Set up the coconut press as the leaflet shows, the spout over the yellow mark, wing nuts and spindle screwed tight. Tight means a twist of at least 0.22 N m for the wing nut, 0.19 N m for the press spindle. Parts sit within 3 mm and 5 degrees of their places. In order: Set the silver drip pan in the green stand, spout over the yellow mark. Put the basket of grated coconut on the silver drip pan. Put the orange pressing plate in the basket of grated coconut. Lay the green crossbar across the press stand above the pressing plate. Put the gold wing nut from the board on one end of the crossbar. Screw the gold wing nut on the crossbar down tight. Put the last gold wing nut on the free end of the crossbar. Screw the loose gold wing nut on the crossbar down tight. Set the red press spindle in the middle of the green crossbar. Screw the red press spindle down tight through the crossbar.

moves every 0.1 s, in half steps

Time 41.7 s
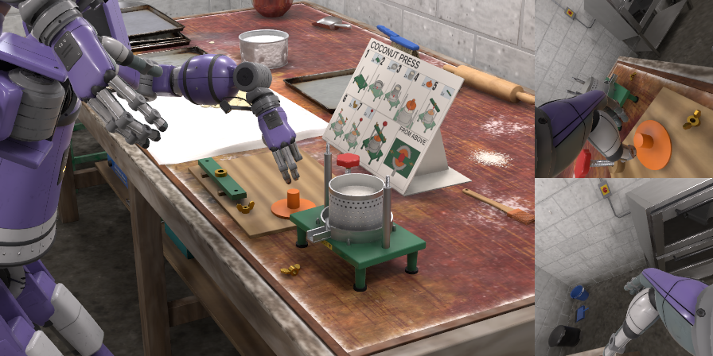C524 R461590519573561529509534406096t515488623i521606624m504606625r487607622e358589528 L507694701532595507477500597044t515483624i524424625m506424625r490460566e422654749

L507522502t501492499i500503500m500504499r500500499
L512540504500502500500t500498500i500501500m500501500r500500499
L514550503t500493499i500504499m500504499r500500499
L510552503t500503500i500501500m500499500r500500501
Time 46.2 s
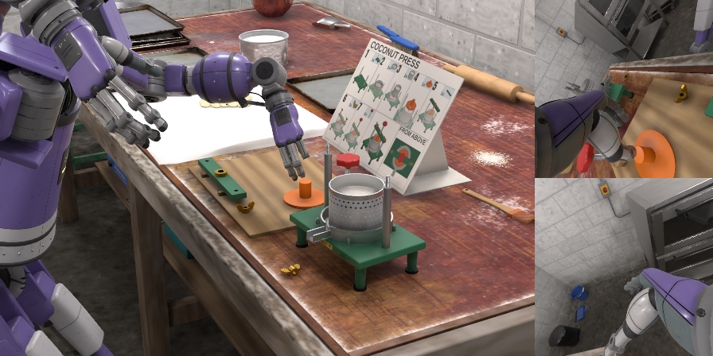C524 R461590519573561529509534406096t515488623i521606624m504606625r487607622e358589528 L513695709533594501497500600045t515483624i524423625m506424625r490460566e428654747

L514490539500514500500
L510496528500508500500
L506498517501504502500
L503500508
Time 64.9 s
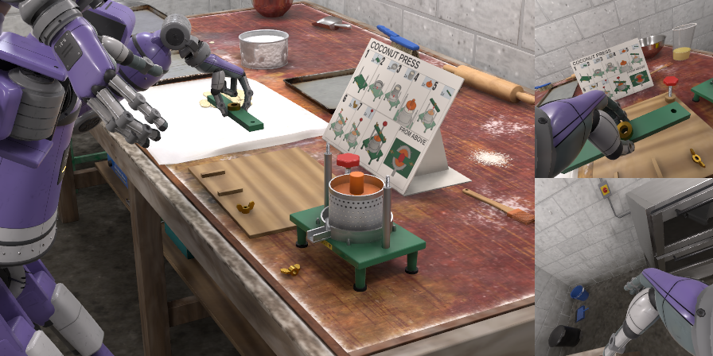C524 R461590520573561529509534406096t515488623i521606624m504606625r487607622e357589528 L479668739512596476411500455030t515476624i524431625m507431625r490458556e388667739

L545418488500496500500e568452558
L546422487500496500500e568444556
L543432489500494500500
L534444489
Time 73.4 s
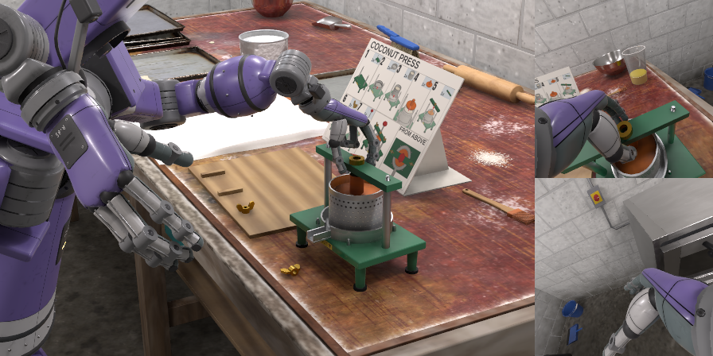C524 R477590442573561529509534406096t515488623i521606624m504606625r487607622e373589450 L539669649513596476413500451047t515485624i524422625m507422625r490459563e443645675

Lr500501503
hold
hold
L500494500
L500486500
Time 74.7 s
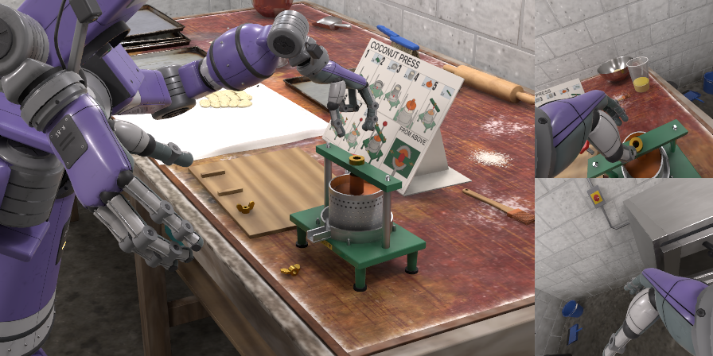C524 R477590442573561529509534406096t515488623i521606624m504606625r487607622e373589450 L538650651513596476413500451047t515484624i524422625m507423625r490460566e447638676

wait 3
Lt500501501i500499501m500501500
Lt500507501i498492502m499510497
Lt500516501i495482501m498527479
Lt500523499i494479499m499529463
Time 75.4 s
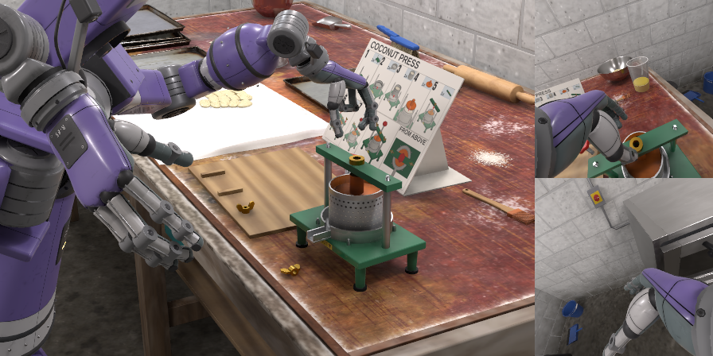C524 R477590442573561529509534406096t515488623i521606624m504606625r487607622e373589450 L538650651513596476413500451052t515491625i522413627m505437618r490460566e447638676

Lt501521498i494482497m501520459
Lm501507476
Lt500505499m501503490
Lm501500494
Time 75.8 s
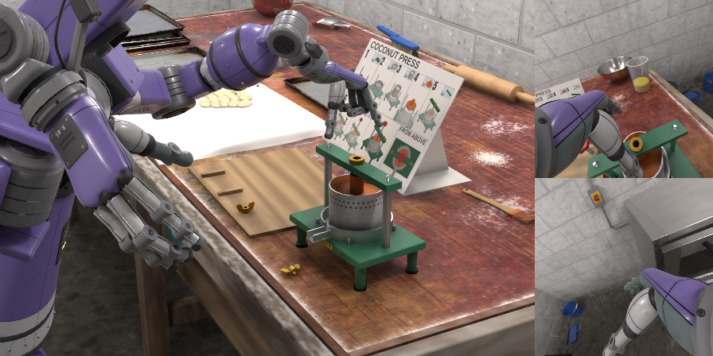C524 R477590442573561529509534406096t515488623i521606624m504606625r487607622e373589450 L538651651513596476413500451071t515512623i516396624m506457579r490460566e447638676

Lm500500496
L495502504t500494501i499505501
L488504509499500498500t500489502i499511501
L476510517500502494500t500485501i500512500
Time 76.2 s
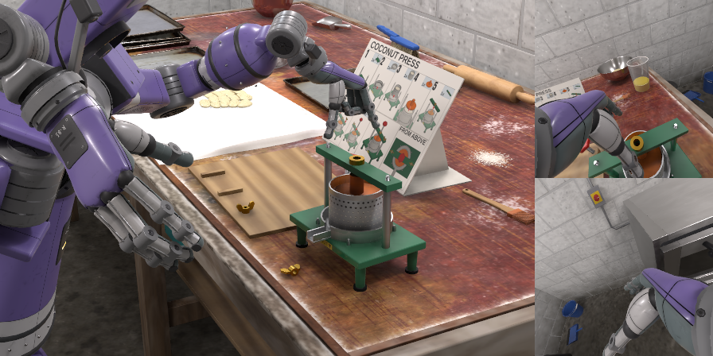C524 R477590442573561529509534406096t515488623i521606624m504606625r487607622e373589450 L537651652514596475413500451063t515508624i515402626m506457575r490460566e446638677

L465514526500504489500i500508499e432490523
L454518532500504487500i500508500e425524510
L444522540501506485500t500496499i500512500e422568490
L437528549502506482500t500491500i500512500e417594471
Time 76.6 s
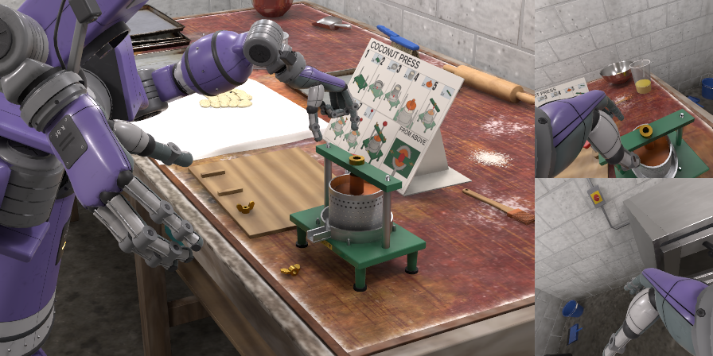C524 R477590442573561529509534406096t515488623i521606624m504606625r487607622e373589450 L529654658522594475412508454044t515496624i515416626m506457575r490460566e431643678

L431532557502506482500t500488500i500511500
L425536562503506480500t500489500i500512500
L420540561503506480500t500490500i500512500
L420542559503506480500t500491500i500506500
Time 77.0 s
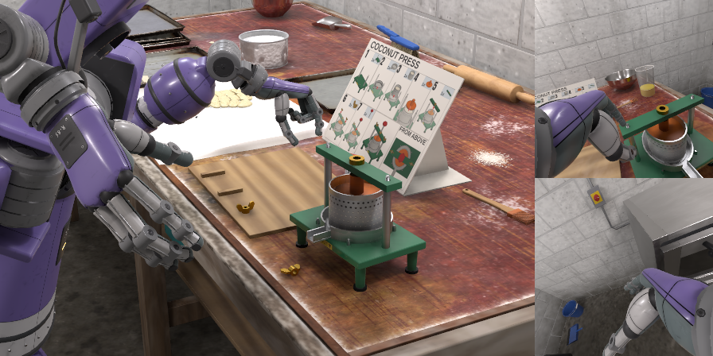C524 R477590442573561529509534406096t515488623i521606624m504606625r487607622e373589450 L514661670534591475412522458023t515482625i515431626m506457574r490460566e412661668

L423544558503506480500t500490500i500504500
L427546557503506480500t500497499i500506499m500500499
L427552557503506480500t501486496i502518494m500500497r500500498
L429554556505504483500t500497500i499500500m500499500r500500501
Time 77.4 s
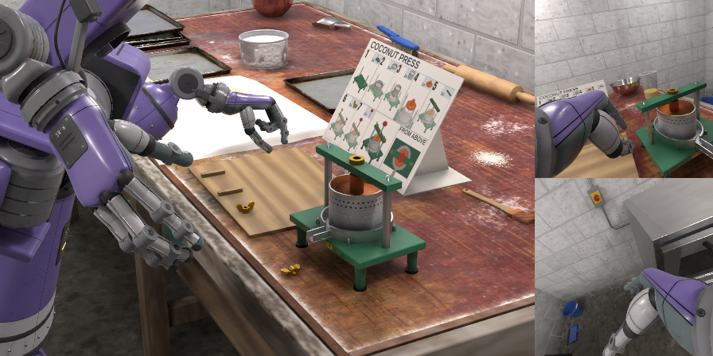C524 R477590442573561529509534406096t515488623i521606624m504606625r487607622e373589450 L499670682547585476415536463008t515472623i516441624m506457573r490460565e396670655

L434556552502502489500t501493499i501504499m500499500r500500499
L434562552502502493500t500505502i499491503m500500502r500500501
L441566547t499503501
L444570546t499503501i499494501
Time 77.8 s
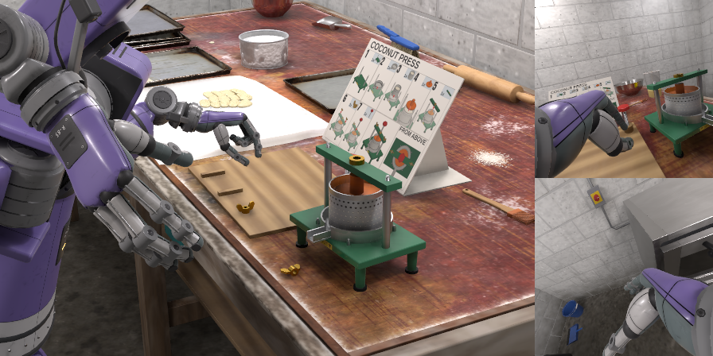C524 R477590442573561529509534406096t515488623i521606624m504606625r487607622e373589450 L486682693552582476417542464009t515471624i516437625m506456574r490460566e390673648

L449574540
L456574536500500500500
L464572528
L472566523
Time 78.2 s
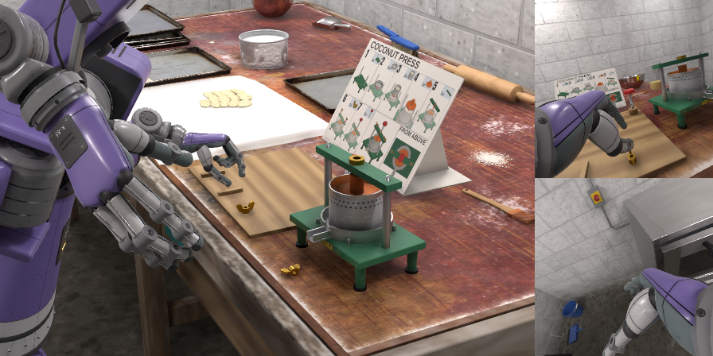C524 R477590442573561529509534406096t515488623i521606624m504606625r487607622e373589450 L476697700552582476417542464010t515471624i515436625m506456575r490460566e390675645

L482550515
L488534509
L495516504
hold
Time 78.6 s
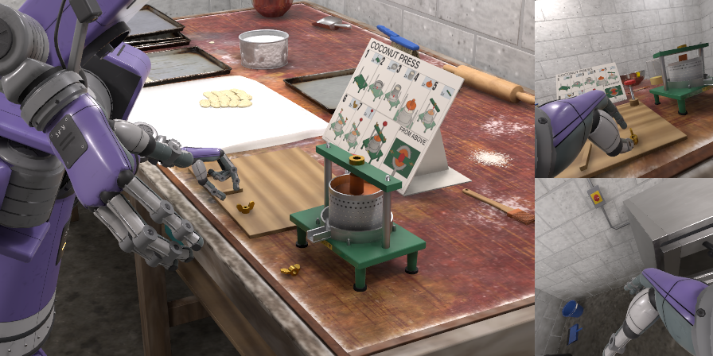C524 R477590442573561529509534406096t515488623i521606624m504606625r487607622e373589450 L474705702552582476417542464010t515471624i515436625m506456575r490460566e392676644

L500500500
hold
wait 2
L509506497500502500500t501498500
L521512492500504500500t501493499i501505499m500500499r500500499
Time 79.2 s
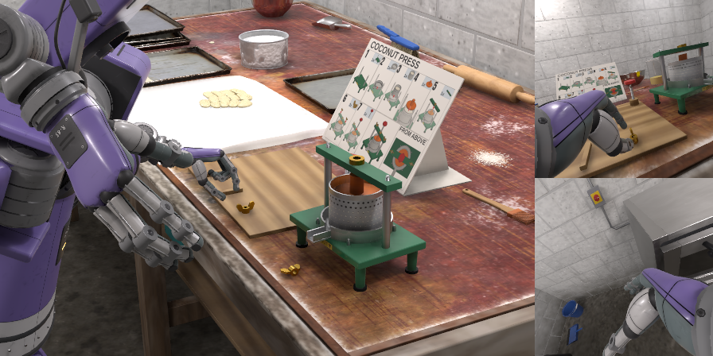C524 R477590442573561529509534406096t515488623i521606624m504606625r487607622e373589450 L474705702551582476416542465010t515471624i515436625m506456575r490460566e392676644

L528520490500506500500t500498500i500501500r500500501
L528526490500506500500t500495499i500504499r500500499
L519530493t501490497i501510497m500500497r500500497
L508528497t500502501i500499501m500500501r499500500
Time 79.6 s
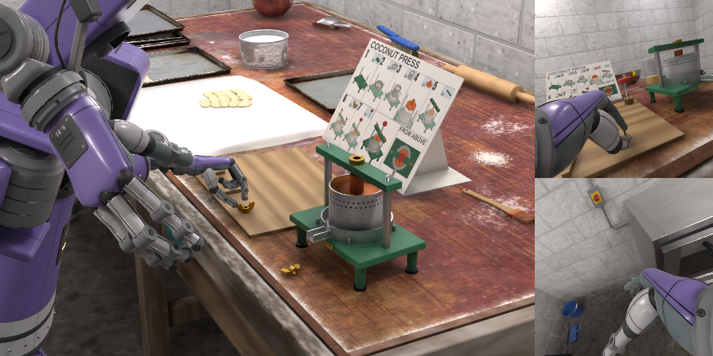C524 R477590442573561529509534406096t515488623i521606624m504606625r487607622e373589450 L479710700551582474415542468000t516464623i516442624m506456573r490460565e396678645

L500522500t499506502r500500502
L498516501t499509502i499493502m500500502r500500502
L500510500t500504500
hold
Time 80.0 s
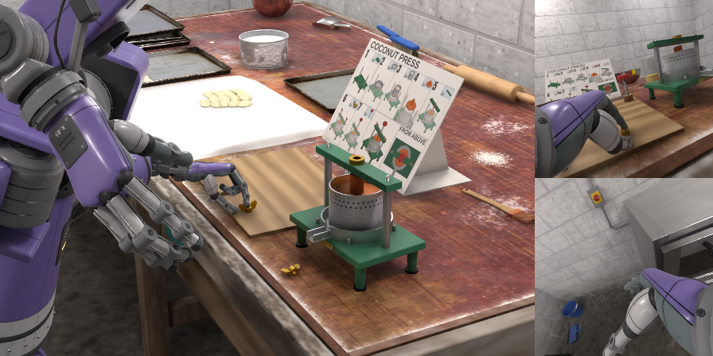C524 R476590442573561529509534406096t515488623i521606624m504606625r487607622e373589450 L479713700551582474415542468006t516468624i516437626m506456574r490460566e398678645

Lt499498500i500503500
Lt499497501i500505500
Li500506500
Lt499497501i500502500
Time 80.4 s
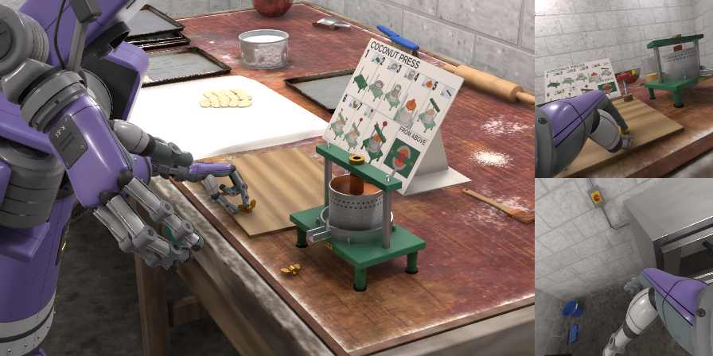C524 R477590442573561529509534406096t515488623i521606624m504606625r487607622e373589450 L479713700551582474415542468002t516465625i515440626m506456574r490460566e398678645

Lt500496498i501506498m500500499
Lt501487495i503515494m500500497r500500497
Lt502479491i504523490
Lt501484494i502516494m500500497r500500497
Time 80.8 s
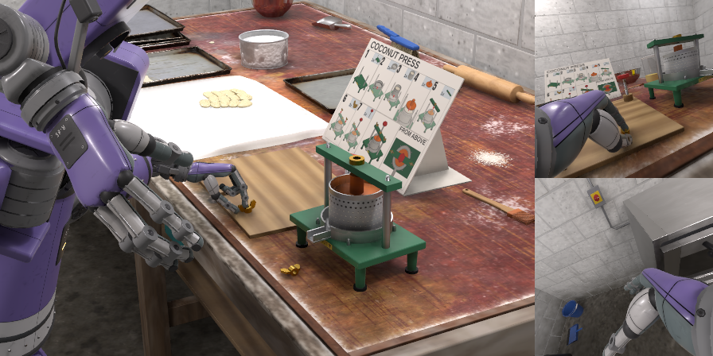C524 R477590442573561529509534406096t515488623i521606624m504606625r487607622e373589450 L480714700551582474415542468000t516463624i518442625m506456572r490460564e398678645

Lt501492497i500510497m500500497r500500497
Lm500500497
Lt502491497i502512496m500500497r500500497
Lt501492497i501511496m500500497r500499497
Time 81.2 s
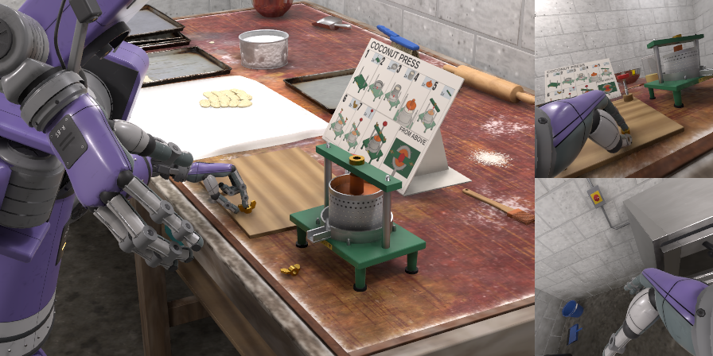C524 R477590442573561529509534406096t515488623i521606624m504606625r487607622e373589450 L479714700551582474415542468000t515464624i516441626m506456568r490460560e398678645

Lm500500497
Lt502489496i502512495m500500497r500499497
Lt502486496i502514495m500500497r500499498
Lt502482494i503517493
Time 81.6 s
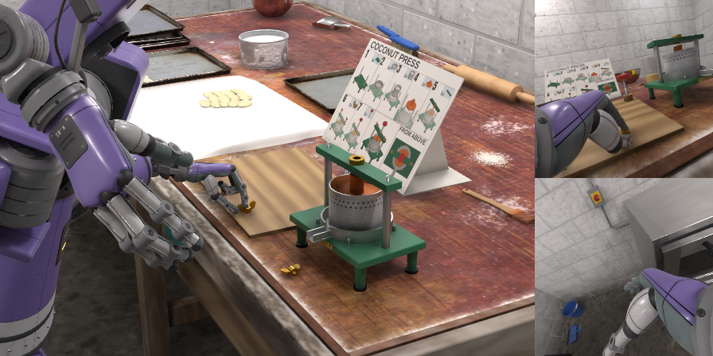C524 R477590442573561529509534406096t515488623i521606624m504606625r487607622e373589450 L479714700551582474415542468000t516464623i516442625m506456565r490458557e398678645

L500496500t502490497i502511497m500499498r500499499
L500488500t501488496i502513495r500499499
L500474500t501491497i502512496
L500460500502502499500t500492497i501510496
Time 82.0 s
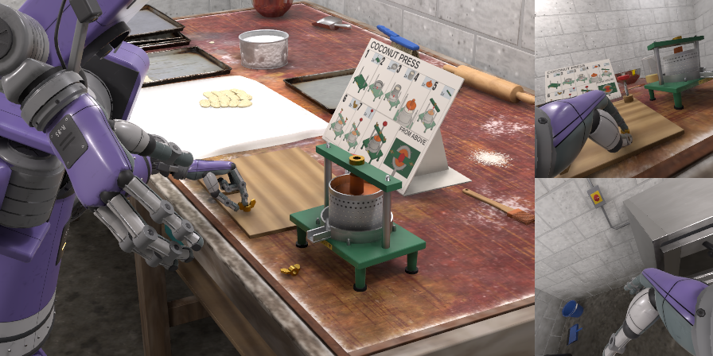C524 R477590442573561529509534406096t515488623i521606624m504606625r487607622e373589450 L479711700551582474415542468000t516463624i516442625m506455563r490457556e397678645

L502444499
L505430496500502500500
L509420490
L515414484499502498500t501490497i502511497
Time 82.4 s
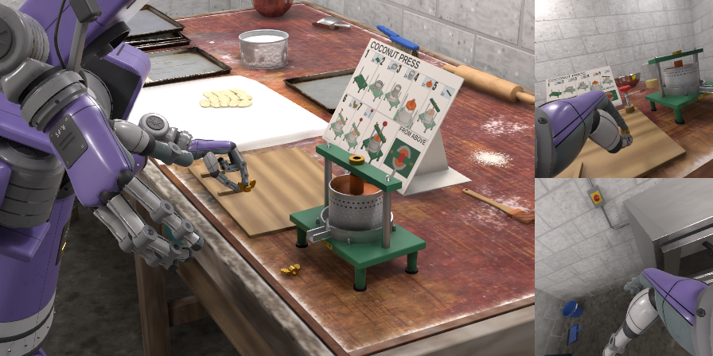C524 R477590442573561529509534406096t515488623i521606624m504606625r487607622e373589450 L480697699550583474415542469001t516464623i516442625m506455563r490457556e393675647

L521414477499504498500t501488496i502513496
L528416471t501485495i503516494
L537416463t501483494i503518493
L542424457499502498500t502481493i504520491
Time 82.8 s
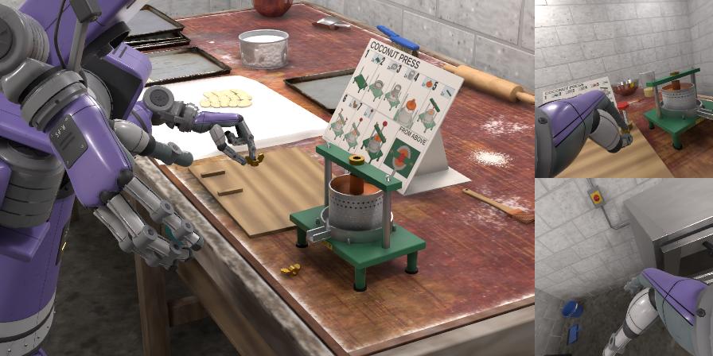C524 R477590442573561529509534406096t515488623i521606624m504606625r487607622e373589450 L486680693550582473414542470000t516463623i516442625m507455563r490457556e391671651

L547428449499504498500t502479492i504522490
L551436443499504498500
L556444439e526498518
L559450436499502498500
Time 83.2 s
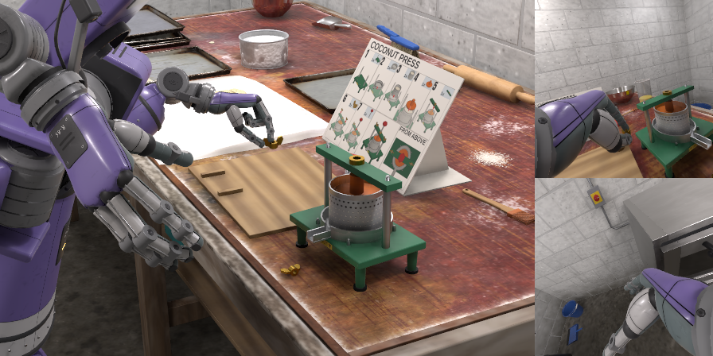C524 R477590442573561529509534406096t515488623i521606624m504606625r487607622e373589450 L496667682550582472414543472000t515463623i518442625m506455563r490457556e394669655

L564456432499504498500
L566458431
L567464428501502497500
L567470428501502497500t504481493i502520492
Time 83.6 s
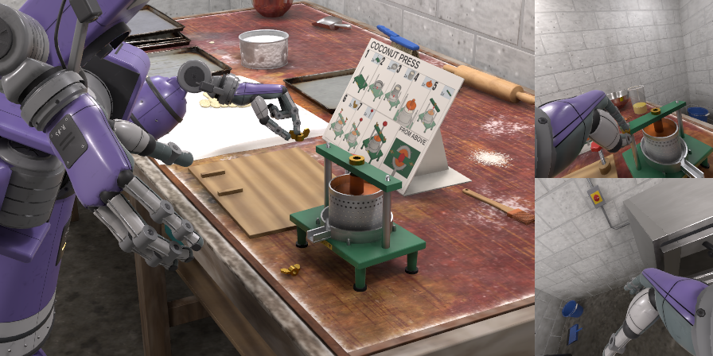C524 R477590442573561529509534406096t515488623i521606624m504606625r487607622e373589450 L510658668550582471414543473000t515463623i518442625m506455563r490457556e403668661

L569476426499504498500t504479491i502522490
L567480428
L565486427499502498500
L567490426501502497500i499523489e572500504
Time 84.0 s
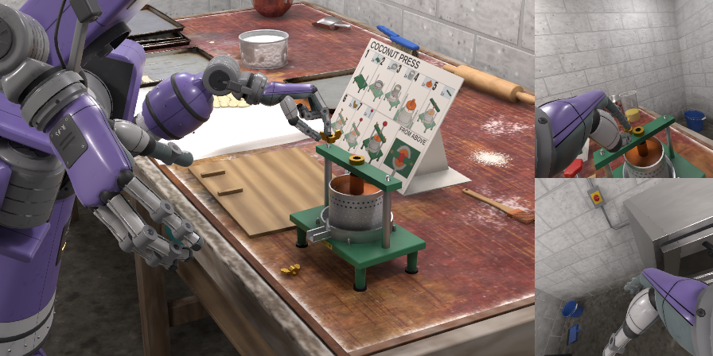C524 R477590442573561529509534406096t515488623i521606624m504606625r487607622e373589451 L524654652550581470414544475000t515462623i522442626m506455563r490457556e415666665

L567494428501502497500t505481492
L567498428499502498500
L566506429499504498500
L564512432t503480492i504522491
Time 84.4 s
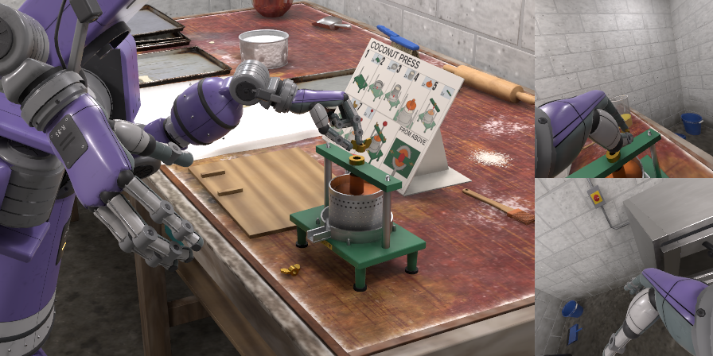C524 R477590442573562529509534406096t515488623i521606624m504606625r487607622e373589450 L538654637550581469414545477000t518463623i516442625m506455563r490457556e431666664

L553518442499502498500
L544522452
L531522467499502498500
L517516481t500487495i502516493
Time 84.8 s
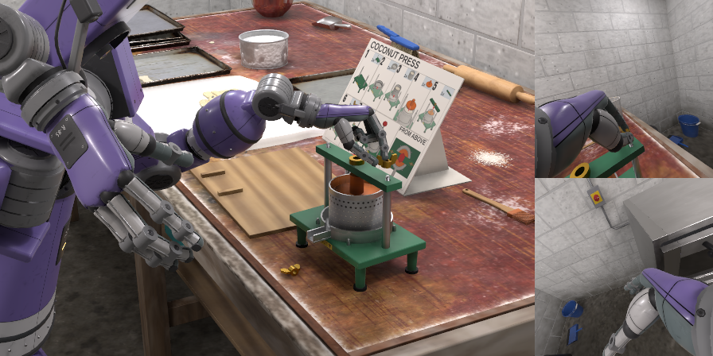C524 R477590442573562529509534406096t515488623i521606624m504606625r487607622e373589450 L547657627550580468414545478000t519463623i517442626m506455563r490457556e441669658

L505510492t498493498i500510496
L501504497
Li502509497
L500500500t500491497
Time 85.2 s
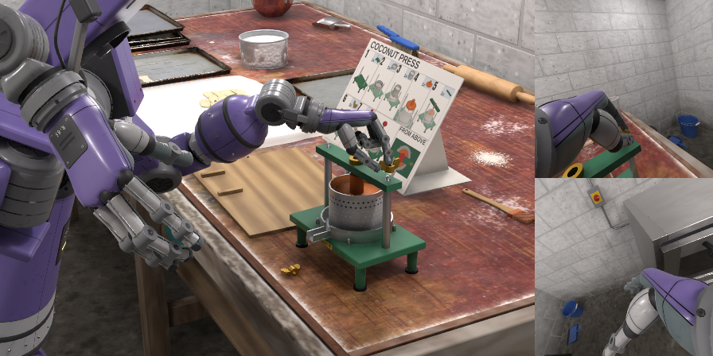C524 R477590442573561529509534406096t515488623i521606624m504606625r487607622e373589450 L548659626551580468414546478001t518464624i516442625m506455563r490457556e441670657

hold
hold
L501504502
L501508502
